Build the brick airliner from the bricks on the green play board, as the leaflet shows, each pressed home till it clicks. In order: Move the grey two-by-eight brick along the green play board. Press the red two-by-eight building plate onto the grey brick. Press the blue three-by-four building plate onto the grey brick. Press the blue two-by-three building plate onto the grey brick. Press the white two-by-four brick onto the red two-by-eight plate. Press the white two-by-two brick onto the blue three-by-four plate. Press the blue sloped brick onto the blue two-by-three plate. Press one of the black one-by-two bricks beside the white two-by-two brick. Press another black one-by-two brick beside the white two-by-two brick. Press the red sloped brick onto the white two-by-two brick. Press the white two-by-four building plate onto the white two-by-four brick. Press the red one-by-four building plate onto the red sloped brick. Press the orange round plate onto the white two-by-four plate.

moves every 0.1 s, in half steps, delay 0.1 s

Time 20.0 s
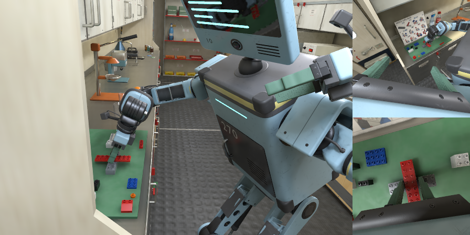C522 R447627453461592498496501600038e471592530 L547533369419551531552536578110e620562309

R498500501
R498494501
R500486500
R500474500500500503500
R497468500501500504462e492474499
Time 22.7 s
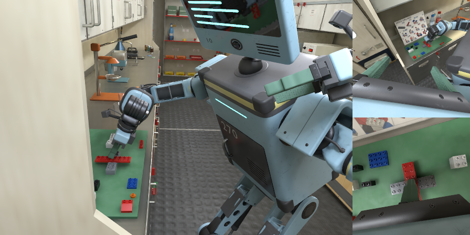C522 R447625453458591498496500600000e470590529 L547533368419551531552535578110e620562309

hold
hold
hold
R496490495500500500540
R490482488500502500540
R472484466500502500540
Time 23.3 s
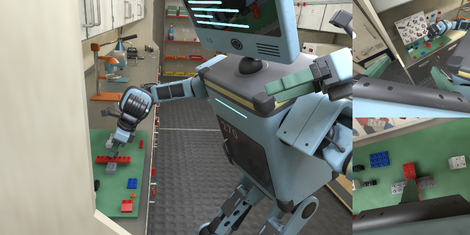C522 R447623453458591498496500600000e470589529 L547533369419551531552536578110e620562309

R453492448501504502540
R441496432501504502540
R435498426500504503535
R440500428500506503500
R447504437
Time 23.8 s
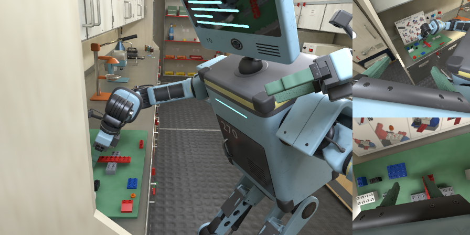C522 R434621438457590500499500600071e466587513 L547533368419551531552536578110e620562309

R465514459498502501500
R482518481
R493514495
hold
hold
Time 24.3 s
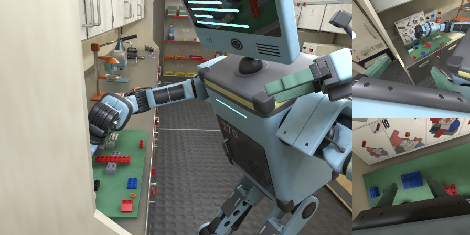C522 R426624429457590501502500600077e465587502 L547533368419551531552536578110e620562309

hold
R496510501
R490520501
R487528500
R489530499
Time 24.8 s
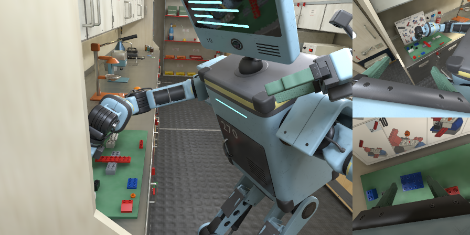C522 R424627429456590501502500600077e465588503 L547533368419551531552536578110e620562309

R493528501
R497518500500500503500
R498508501
R500504500500500500500
hold
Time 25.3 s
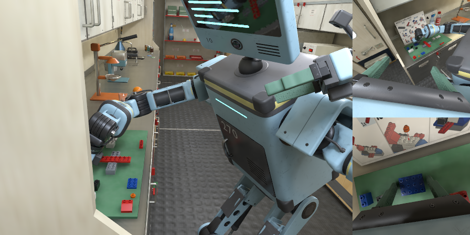C522 R423632429455590501502500600077e466590503 L547533368419551531552536578110e620562309

hold
R500500500500500500460
R500500500500500500460
R500500500500500500460
R500500500500500500490
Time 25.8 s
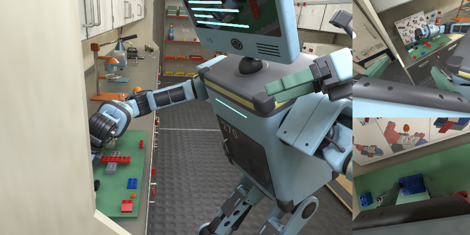C522 R423632429456590501502500600063e466590503 L547533368419551531552536578110e620562309

R500500500500500500490
R500500500500500500490
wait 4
R500488500
R500474500e494480502
R501456502500498500500
R505448506500492500500
R509460514500482500500
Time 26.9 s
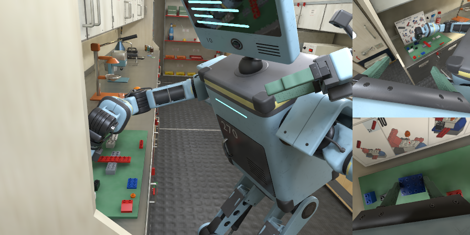C522 R423627429456590500501500600063e465587503 L547533368419551531552536578110e620562309

R512478521500472500500
R516492523500466500500
R518498524500464497500
R518502524500464497500
R518502524500464500500
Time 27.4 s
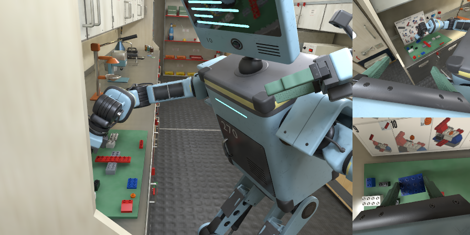C522 R427621434457590489476500597063e465584514 L547533369419551531552536578110e620562309

R518500524500464500500
R518500524500466500500
R518502524500466500500
R518502524499464498500
R518500524499464498500
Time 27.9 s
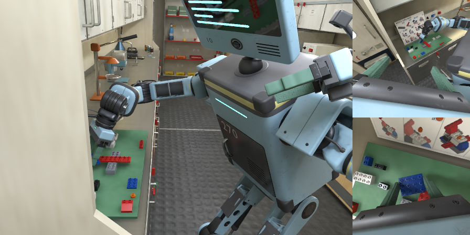C522 R432621441463590476445500583063e468584528 L547533368419551531552536578110e620562309

R519500526502466499500
R519500526502466499500
R521500525500464500500
R521502525500464500500
R519500526499466498500
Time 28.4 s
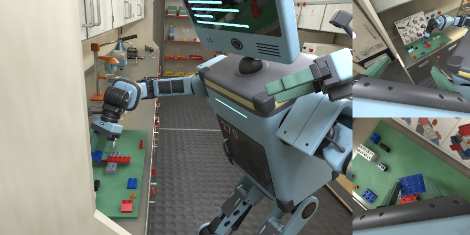C522 R437621448473590465420500561063e472583540 L547533368419551531552536578110e620562309

R519500526499466498500
R520500527500464500500
R522500526500464500500
R520500527500464500500e515486527
R519502526500464500500
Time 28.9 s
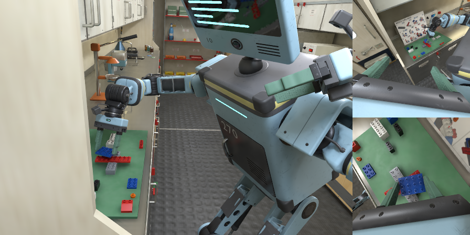C522 R442621454485590459406500534063e477581549 L547533368419551531552536578110e620562309

R519502526500466500500
R519506526502468499500
R516510523502472499500
R510518515500480500500
R506520508500490500500
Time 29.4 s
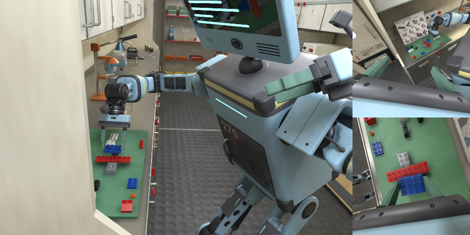C522 R447622461499590456400500503063e481579555 L547533368419551531552536578110e620562309

R503512503
hold
R500502500500500500500
hold
hold
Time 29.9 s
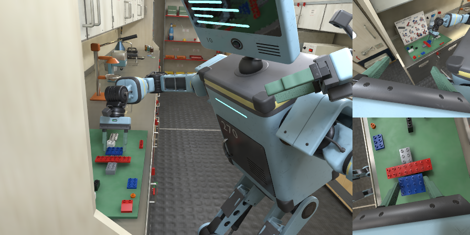C522 R448625463502590456400500496063e481580555 L547533368419551531552536578110e620562309

R500502497
R502504493
R502504493
hold
R502502499
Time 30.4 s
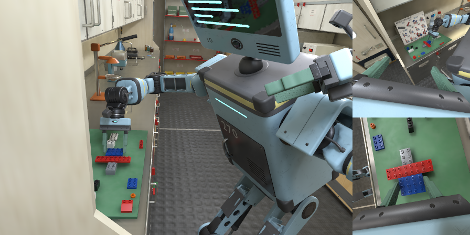C522 R449626462502590456400500496063e481581555 L547533368419551531552536578110e620562309

R500504500
R500506500
R500506500
R500514500
R500522500
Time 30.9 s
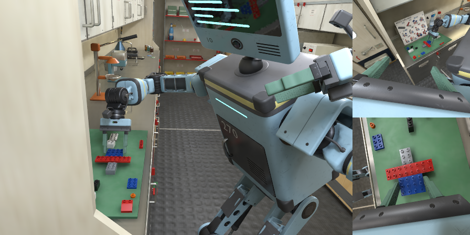C522 R449626462502590456400500496063e481581555 L547533369419551531552536578110e620562309

R500530500
R500532500
R500540500
R500546500
hold
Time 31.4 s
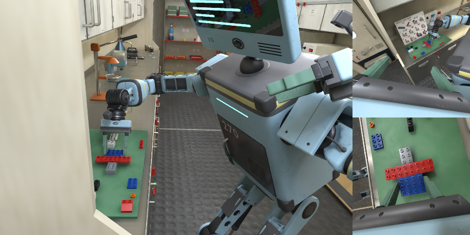C522 R449628461501589455400499496063e482582555 L548533369419550531552536578110e620562309

hold
hold
R500524500
R501508502
R501504502
R500502500503498497510
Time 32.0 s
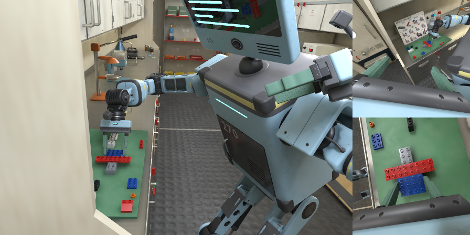C522 R449628461501589455400499496063e482582555 L547533368419551531552535578110e620562309

R500502500503498500507
R500502500503500500500
hold
R500498500
R500488500
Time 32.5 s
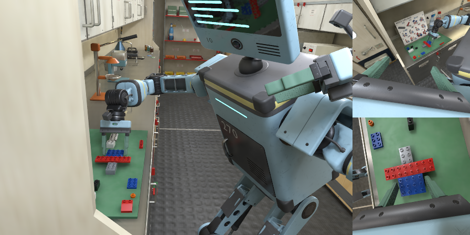C522 R449628462502590456400500496070e481582555 L547533368419551531552536578110e620562309

R503476497
R515468480
R526468457e478492474
R540482432503498500500
R551496418503498500476
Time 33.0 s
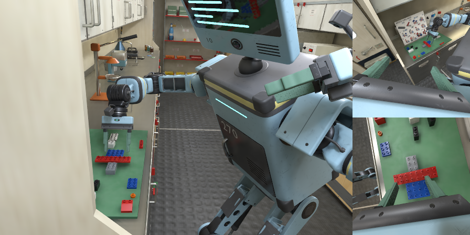C522 R452622457502590456400500496070e479580552 L547533369419551531552536578110e620562309

R556504411503500500500
R556504411503500500500
R553504417503498500500
R545506426503498500500
R531512450
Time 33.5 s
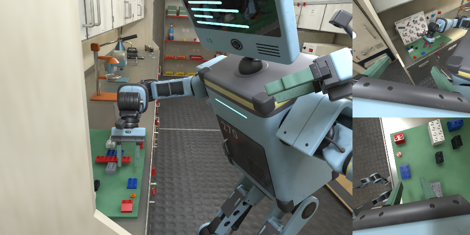C522 R467622432503591459400500494046e469585532 L547533368419551531552536578110e620562309

R515516474
R506512492
hold
hold
hold
R500510494
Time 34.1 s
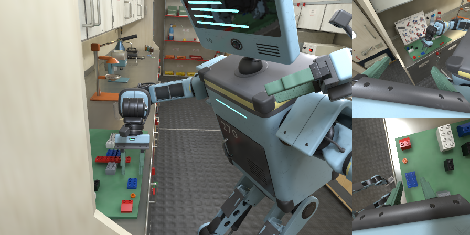C522 R471624427503591459400500494046e468587524 L547533369419551531552536578110e620562309

R501520492
R503528487
R501530486
R502526490
R500518497
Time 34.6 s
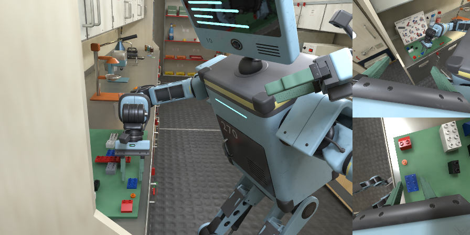C522 R471630424503591459400500494046e468590522 L547533368419551531552536578110e620562309

R500508500e501496502
hold
R500500500
hold
hold
